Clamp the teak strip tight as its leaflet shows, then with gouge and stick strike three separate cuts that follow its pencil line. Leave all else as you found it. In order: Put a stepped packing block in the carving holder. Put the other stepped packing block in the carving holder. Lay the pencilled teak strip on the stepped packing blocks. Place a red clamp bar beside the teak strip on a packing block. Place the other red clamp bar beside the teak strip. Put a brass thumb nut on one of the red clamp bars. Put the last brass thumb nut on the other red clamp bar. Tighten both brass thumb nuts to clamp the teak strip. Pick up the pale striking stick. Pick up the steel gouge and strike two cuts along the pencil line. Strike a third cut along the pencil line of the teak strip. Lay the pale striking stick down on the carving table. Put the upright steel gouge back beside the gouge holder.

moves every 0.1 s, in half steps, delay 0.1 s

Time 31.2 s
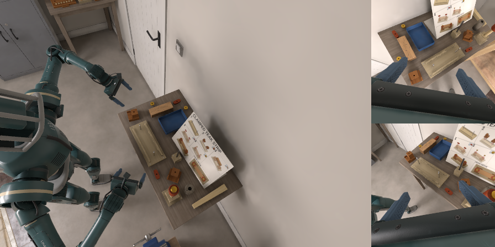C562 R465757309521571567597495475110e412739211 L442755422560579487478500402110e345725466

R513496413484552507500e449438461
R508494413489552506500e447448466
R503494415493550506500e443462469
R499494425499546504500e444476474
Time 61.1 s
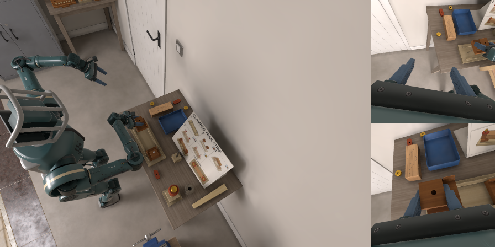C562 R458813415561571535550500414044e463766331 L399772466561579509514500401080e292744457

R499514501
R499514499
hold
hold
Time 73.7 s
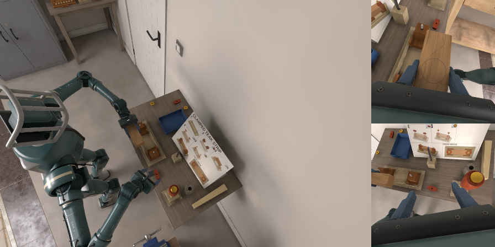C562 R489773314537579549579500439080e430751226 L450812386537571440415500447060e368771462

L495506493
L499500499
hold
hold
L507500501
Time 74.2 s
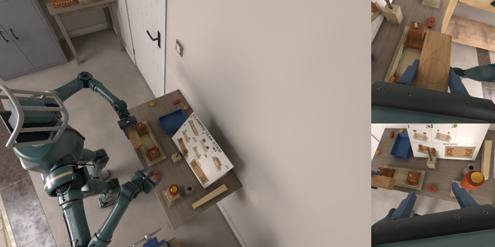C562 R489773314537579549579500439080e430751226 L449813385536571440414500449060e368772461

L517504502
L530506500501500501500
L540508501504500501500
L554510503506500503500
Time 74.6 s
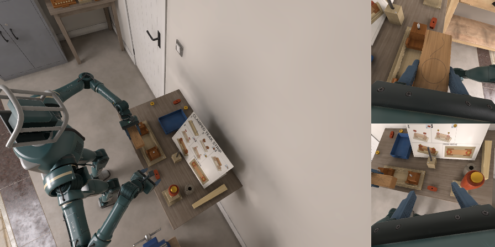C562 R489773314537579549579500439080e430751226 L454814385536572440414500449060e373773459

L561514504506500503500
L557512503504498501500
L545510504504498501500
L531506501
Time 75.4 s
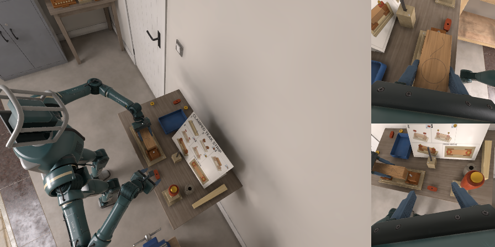C562 R489773314537579549579500439080e430751226 L470819386534575444414500449060e385773450

L500512497
L501508496
L503504494
L503504497497500497500
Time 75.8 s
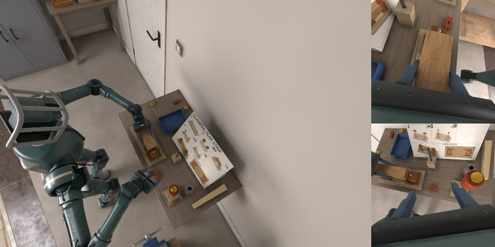C562 R489773314537579549579500439080e430751226 L470821386534575444414500448060e385774450

L500508500494500495500
L499512501491500495500
L499518499493500496500
L499522501496500499500
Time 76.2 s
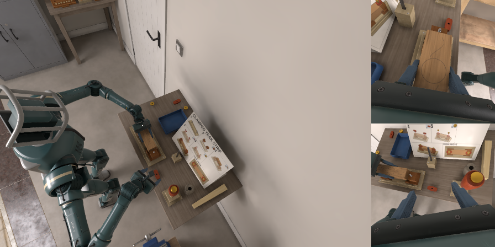C562 R489773314537579549579500439080e430751226 L471824386536572440414500449060e383778449

L499524501
L500524500
L499522499
L499520501
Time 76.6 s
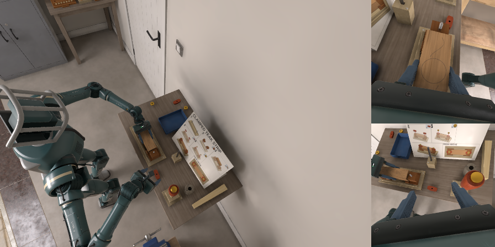C562 R489773314537579549579500439080e430751226 L471829386536571439414500448060e383781448

L500514500
L500506500
hold
hold
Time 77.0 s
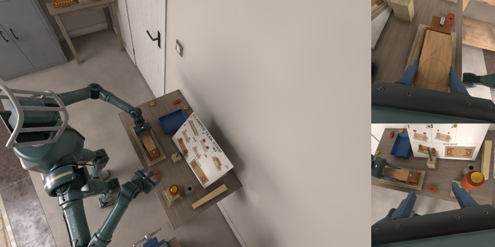C562 R488773314537579549579500439080e430751226 L471831386537570439414500448060e382782448

L499504501501500501518
hold
L500502500
hold
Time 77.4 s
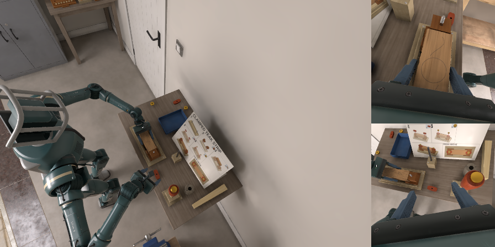C562 R488773314537579549579500439080e430751226 L470832386536570439414500448078e382782448

R500506503500502500500 L500496500
R500516506500504500500 L500486500
R500532508500506500500 L497474503e501480511
R501552514499510501500 L495460506500498500500
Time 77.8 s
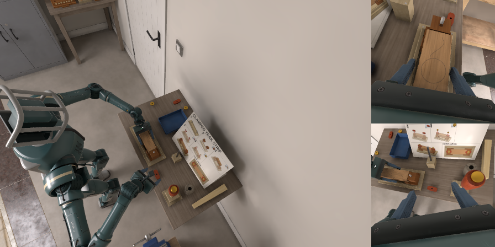C562 R489775315538579548578500438080e430751226 L470830386536571439414500448078e382780449

R500570521499516501500 L487450518500492500500
R498584526499518501500 L475444531501486501500
R500594527500520500500 L460444547501480501500
R500596527500522500500 L448448560501474501500
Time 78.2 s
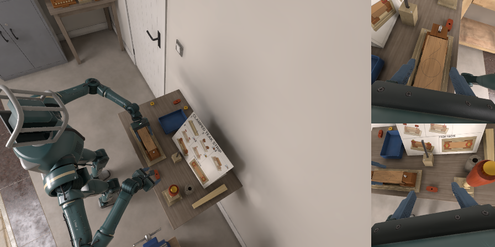C562 R489792320543580543570500429080e435749228 L466819391541571443419500442078e375773457

R500596527499522501500 L441452571501470501500
R498598528499522501500 L437454575501470501500
R500596527499522501500e567504551 L437456575503470503500
R500596527499522501500e568506559 L436456577502468504500
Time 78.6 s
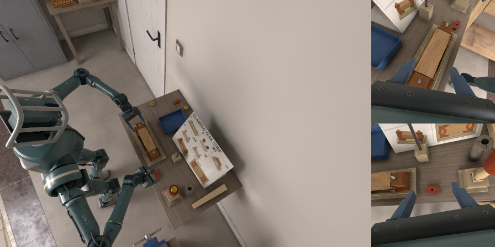C562 R488813326548580535558500418080e448749238 L453808406551573454433500425078e356765468

R502588524500520500500e561514564 L433456577502468504500
R498576520500516500500 L433456577502468504500
R499558516500514500500 L434454578500468503503
R499538510500510500500 L436456577500468503500
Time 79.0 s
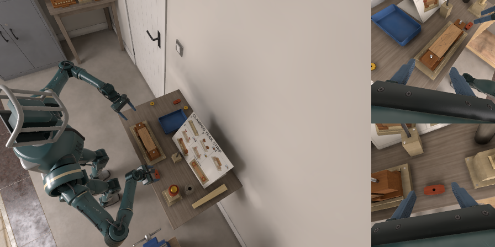C562 R488832331552581528547500411080e458753250 L438798423559575469454500411078e335758471

R500522506 L434456578502468504500
R500510503499502501500 L433454577502468504500
L431454578502468504500
L431456578502468504500
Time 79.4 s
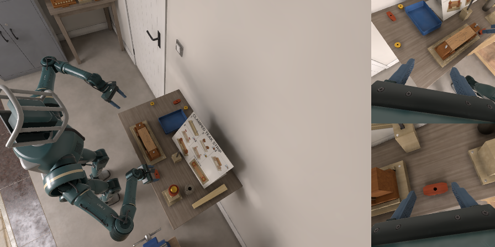C562 R488836332553581525543500410080e460755252 L423788440563576485477500403081e314751468

L433456577499468504500
L431456578499468504500
L435458574500470503500
L443462565502474504500
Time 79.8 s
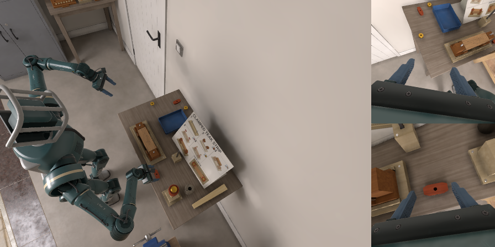C562 R488836332553581525543500410080e460755252 L408779456563578500501500400081e298746461

L456472552500480503500
L470482535500486503500
L482490519501492501500e493506496
Le499508499
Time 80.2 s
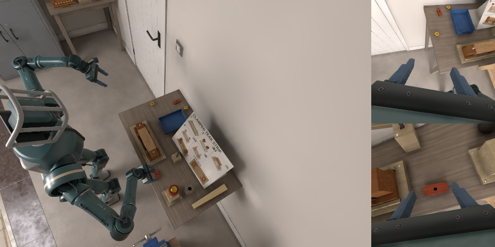C562 R488836332553581525543500410080e460755252 L399773466561579509514500401081e292745457

hold
hold
hold
hold
R504510501
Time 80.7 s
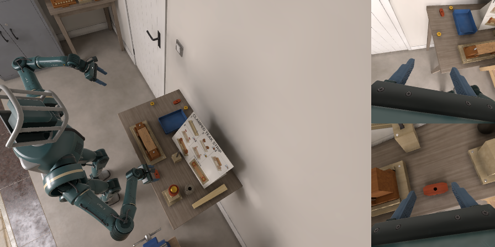C562 R488836332553581525543500410080e460755252 L399773466561579509515500401081e292745457

R510520501
R514530502500502500500
R517532505
R513526506
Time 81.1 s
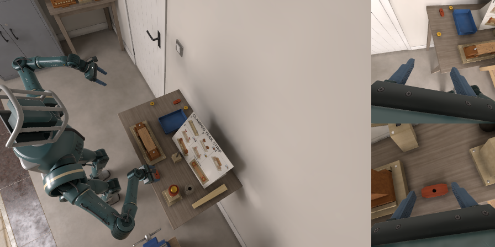C562 R491841333553581525542500409080e461757255 L399773466561579509515500401081e292745457

R507516504
hold
L500498500
R500500500500500500460
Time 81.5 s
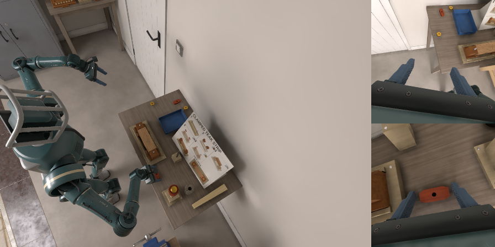C562 R492844333553581525542500409080e462758256 L399773466561579509515500401081e292745457

R500500500500500500460
R500500500500500500460
R500500500500500500460
R500500500500500500490
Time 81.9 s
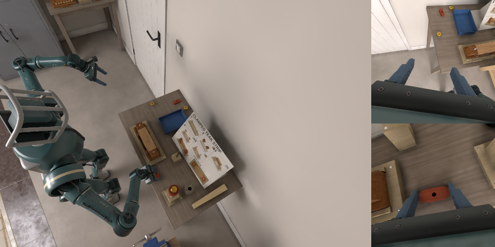C562 R492844333553581525542500409063e462758256 L399773466561579509515500401081e292745457

R500500500500500500490
R500500500500500500490
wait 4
R500494500
R500484500
R500468500
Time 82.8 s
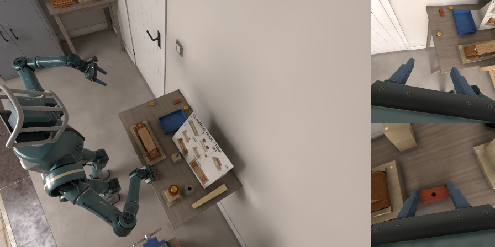C562 R492842333553581525542500409063e462758256 L399773466561579509515500401081e292745457

R500454500500498500500e495472485
R499436507500496500500
R494422516500496500500
R483422533500494500500
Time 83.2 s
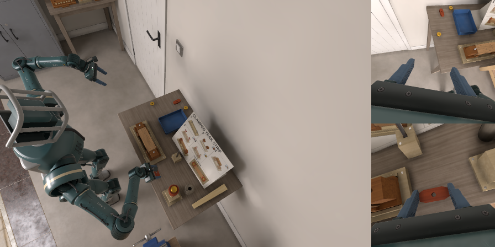C562 R491829335553581526544500410063e460752252 L399773466561579509515500401081e292745457

R477432552500494500500
R471450571500494500500e534482555
R466464585500492500500e540484577
R464480584e539492585
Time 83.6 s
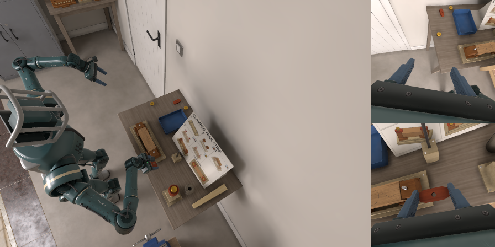C562 R485817349551581529549500413063e466748263 L399772466561579509515500401081e293745457

R469490572500494500500
R478496553
R487498535 L500500500
R492500517500498500500
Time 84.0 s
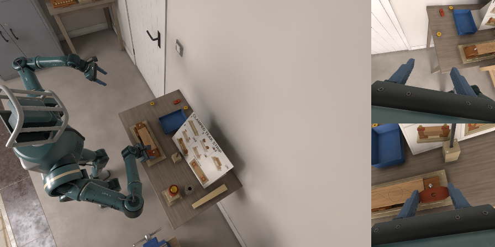C562 R480816362550581530551500414063e471748276 L399773466561579509515500401081e293745457

hold
R500500500
hold
hold
R507502504
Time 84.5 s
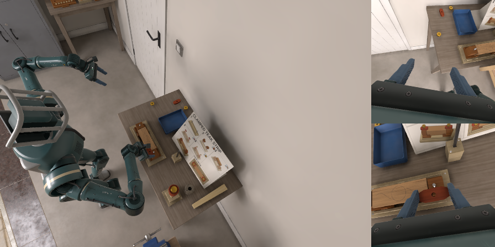C562 R480816362550581530552500414063e471748276 L399773466561579509515500401081e292745457

R516502506500502500500
R520504510
R522506512
R519510509
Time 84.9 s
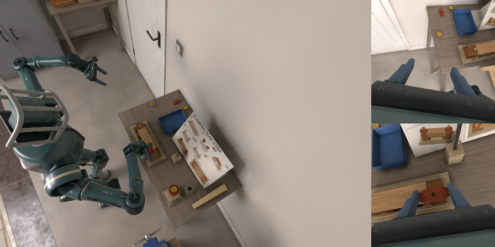C562 R484816364550581530551500414063e472749278 L399773466561579509515500401081e292745457

R514512505
R507514504
R501516501
R500514500e502498504
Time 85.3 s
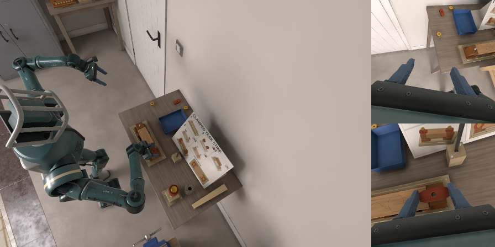C562 R486820365550581530551500414063e472750279 L399773466561579509515500401081e292745457

R500508500e500500506
R500502500e500500503
R500502500500502500500
R500500500
